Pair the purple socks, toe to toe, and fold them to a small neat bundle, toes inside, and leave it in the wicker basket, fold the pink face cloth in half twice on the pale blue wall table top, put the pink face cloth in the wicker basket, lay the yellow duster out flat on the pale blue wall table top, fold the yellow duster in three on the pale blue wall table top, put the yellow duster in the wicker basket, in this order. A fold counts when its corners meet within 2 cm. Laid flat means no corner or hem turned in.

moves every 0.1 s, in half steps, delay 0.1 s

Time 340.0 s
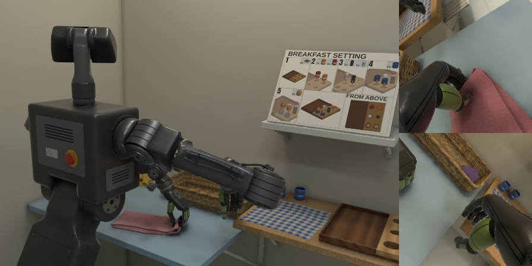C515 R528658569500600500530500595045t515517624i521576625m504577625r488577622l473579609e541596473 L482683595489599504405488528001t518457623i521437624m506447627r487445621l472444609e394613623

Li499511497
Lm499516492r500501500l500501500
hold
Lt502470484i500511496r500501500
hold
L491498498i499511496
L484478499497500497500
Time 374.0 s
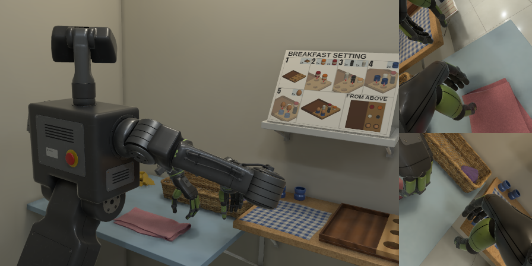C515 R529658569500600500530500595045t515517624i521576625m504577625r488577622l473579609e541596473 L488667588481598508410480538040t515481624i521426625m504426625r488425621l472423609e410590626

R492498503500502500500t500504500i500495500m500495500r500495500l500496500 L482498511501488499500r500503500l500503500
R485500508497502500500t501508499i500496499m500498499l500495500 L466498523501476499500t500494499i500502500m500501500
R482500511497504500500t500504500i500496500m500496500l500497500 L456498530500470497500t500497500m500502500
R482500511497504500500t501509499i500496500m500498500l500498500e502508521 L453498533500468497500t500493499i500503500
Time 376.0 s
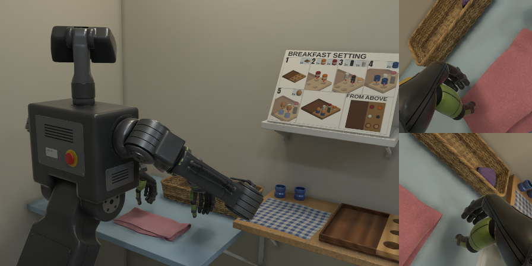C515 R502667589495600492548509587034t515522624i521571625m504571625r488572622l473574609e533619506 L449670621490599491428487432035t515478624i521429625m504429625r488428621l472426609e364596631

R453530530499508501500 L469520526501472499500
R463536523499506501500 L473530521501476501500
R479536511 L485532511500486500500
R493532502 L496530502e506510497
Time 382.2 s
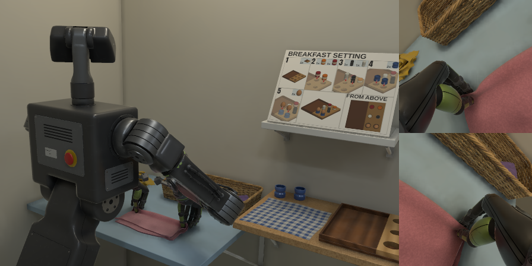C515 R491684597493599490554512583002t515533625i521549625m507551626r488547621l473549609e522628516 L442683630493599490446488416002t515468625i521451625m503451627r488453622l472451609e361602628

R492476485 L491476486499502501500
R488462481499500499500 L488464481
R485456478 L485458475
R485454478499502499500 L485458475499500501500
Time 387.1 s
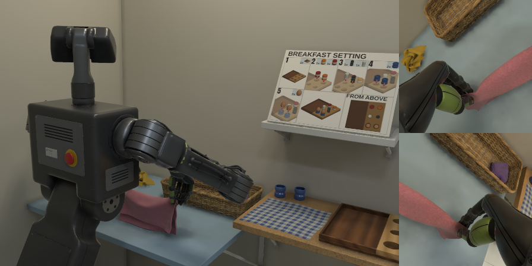C515 R484658590485596477552528581002t515534625i522550626m507551626r488547621l473549609e529615525 L435658621484596477448472419002t515467625i521451625m503451627r488453622l472451609e355589631

R534536552508500497500 L532534554508500494500
R532538551510500495500 L531538552508500494500
R530540547510500495500 L529540548508500494500e527514503
R528542544510500495500 L528542544510498495500
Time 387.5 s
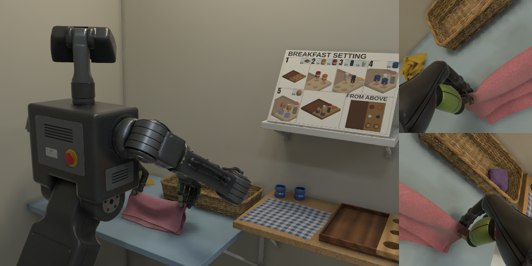C515 R490665600488598482553522582002t515534625i522550626m507552626r488547621l473549609e528616526 L442665631488597481447478418002t515467625i521451625m503450627r488453622l472451609e359593631

R526544540510500495500 L526542540511498494500
R523544537511500494500 L523544534510500492500
R518538530510500492500 L518538530508500494500
R515532525508500494500 L515532525510500495500
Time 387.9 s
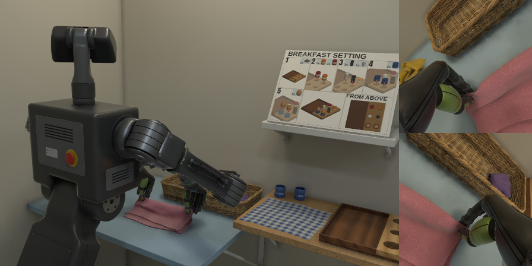C515 R497676610493599488554514583002t515534625i522551626m507552626r488547621l473549609e525620527 L448676641492599488446486417002t514467625i522450626m503450627r488453622l472451609e365598630

R512526519508500497500 L514526521510500495500
R509522514507500498500 L509520517507500495500
R506512508 L505510510
hold
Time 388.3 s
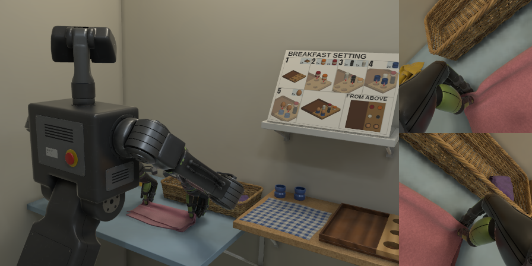C515 R499681614495600492554510584002t515534625i522551626m507552626r488547621l473549609e523622528 L450681645495600493446491416002t514467625i522450626m503450627r488453622l472451609e367601630

R501496499501500499500
R500496497
L500498497
Rt504535484i497478490 Lt505463483
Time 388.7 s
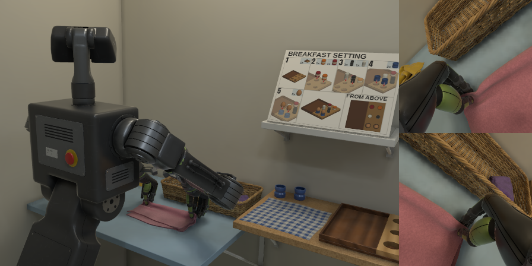C515 R499681614495600492554509584002t515534625i522551626m507552626r488547621l473549609e523622528 L451681645495600493446491416002t514467625i522450626m503450627r488453622l472451609e367602630

R501498501t503524490i498489495m497496496r499507501l498507502 L503496500t503473490i498511495m501505496r499495501l499494501
R503496503t501500499i500509500m498511500r499520502l496518502 L503494503t501493497i499494500m500489500r499485501l498487501
R503492503t500483500i500524500m498521500r499530502l500527500 L504492504t501508500i500485501m501480501r499481500l499481501
R503488503t501480500i500523499m499519499r500522500l501519499 L503488503t501511500i501483499m501485499r500486500l501483499
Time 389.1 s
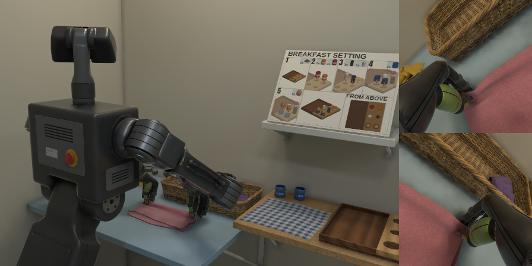C515 R500681614495600492554509584008t514535624i521556626m505558626r487560623l470561611e523622528 L451681646495600493446491416006t514465624i521445626m503443627r487444622l471443610e367601630

R504470504t500482500i499519499m499514499r501510498l502511499 L504470504t501514501i500484498m501489498r501492499l503493499
R503454503500498500500t500494499i500508499m499507499r501503498l501506499 L503454503t500506500i500493499m500497498r501495500l501495499
R501452496503488500500t500499500i500502500 L497452497501494499500t500501500i500499500m500499499e493476507
R501458490503476500500m500501500 L488462489503490500500m500501500r500498500
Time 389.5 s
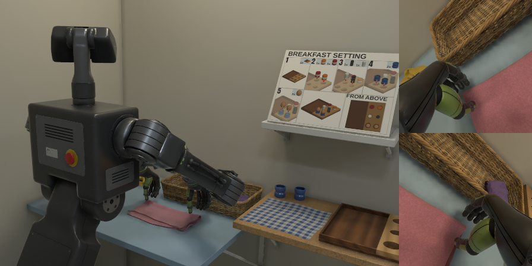C515 R500674615495600493552509585046t515516624i521578625m504576625r488576622l472578609e524619529 L452674647495600493446491416033t515477624i521429625m504430625r488431622l473430609e367599631

R499476483503468500500 L482480484501488501500
R496490480503464500500t500501500 L482494481503486500500
R495498479503462500500 L481502480503484500500
R495498479503462500500 L478504480503484500500
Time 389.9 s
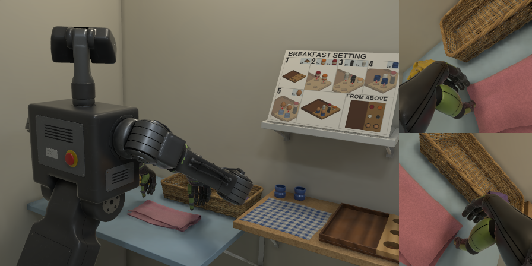C515 R500670612497600494530507595046t515516624i521577625m504577625r488577622l472579609e529616524 L448671644497600495455494411031t515476624i521431625m504431625r487430622l472428609e364597631

R495498479503464500500 L478504480503486500500
R495498479504464501500e520480478 L479502478501486499500
R498500479504462501500 L481502480500486500500
R498498479503462500500 L479502481501486501500
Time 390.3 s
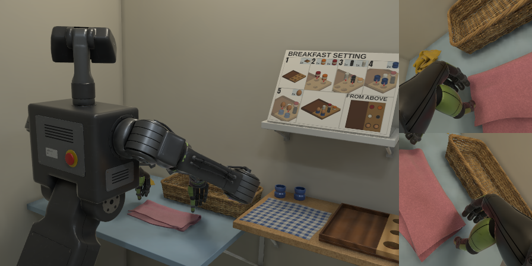C515 R499670608499600496502504600045t515517624i521577625m504577625r488577622l472579609e534613519 L443672640498600495466495406030t515476624i521431625m504431625r487430622l472428609e362599630

R495498479503464500500 L481502480503484500500
R495498479503464500500 L479504478503484500500
R495498479503462500500 L478502480503486500500
R496498480504462501500 L478502480503486500500
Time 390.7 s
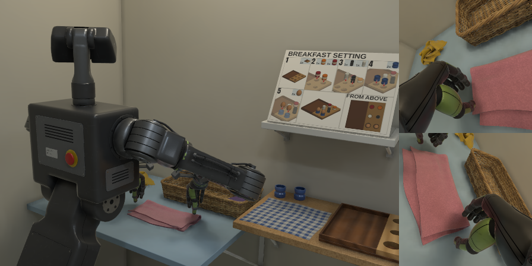C515 R498670604500600498473502596045t515517624i521577625m504577625r488577622l472579609e537609515 L439673636499600497477497403030t515476624i521431625m504431625r487430622l472428609e360601629

R495498479503464500500 L479502481503486500500e500506497
R496498480503464500500 L481502480503486500500e501504499
R496498483503468500500 L482502484503486500500
R498500485501474501500 L485502484500490500500
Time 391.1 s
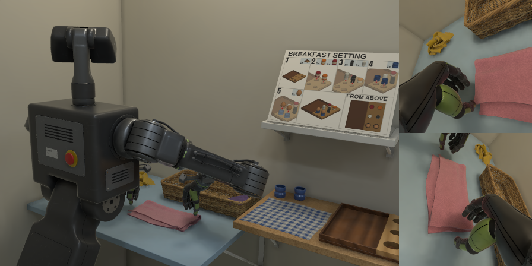C515 R497670600500600500446500584045t515517624i521577625m504577625r488577622l472579609e539605513 L434674632500600500489500401030t515476624i521431625m504431625r487430622l472428609e359603628

R498498490500486500500 L492500490500494500500
R498498496500496500500 L497498497
hold
hold
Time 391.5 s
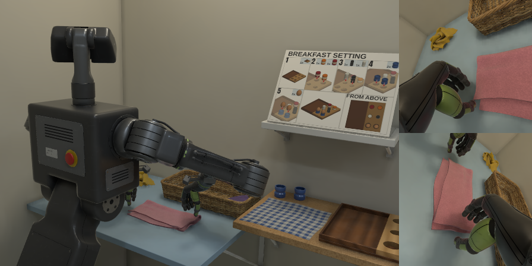C515 R497670599500600500440500580045t515517624i521577625m504577625r488577622l472579609e539605512 L433674631500600500492500400030t515476624i521431625m504431625r487430622l472428609e359604627

L498508496502494510500t500496500i500504500m500504500r500504500l500504500
L498520493505486521500t500492498i500503499m500502499
L500526492507482528500t500497500i500503500m500503500
L500526492506482529500t500492498i500504499m500502499
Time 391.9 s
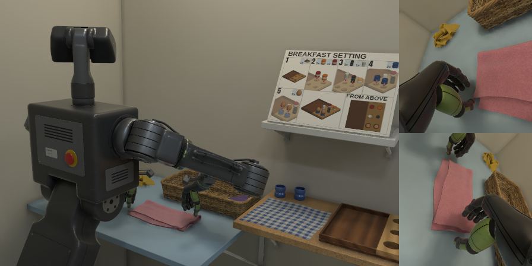C515 R497670599500600500440500580045t515517624i521577625m504577625r488577622l472579609e539605512 L432678630487599502501502400022t515470623i521434625m504433625r487434622l472432609e368608627

L500522492505482527500t500501501i500501501m500501501
L500518494505486521500t500494499i500502500m500502500
L498510496503492511500t500504501i500498500m500499500
Li500499500m499500500
